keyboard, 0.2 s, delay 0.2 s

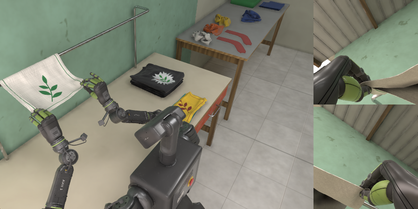R -323 717 1016, -88 -17 45, 15 -99 -8, 0, tips 13 39 125, 22 49 125, 3 49 126, -12 47 122, -28 88 109. L -458 714 807, -77 -18 62, -14 98 11, 0, tips 12 -39 125, 21 -48 125, 4 -51 126, -12 -47 122, -28 -49 109. Base. Camera 1968, 2 63 77, 100 -3 0

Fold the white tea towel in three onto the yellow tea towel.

R> d4 f1 s2 L> d4 f1 s2
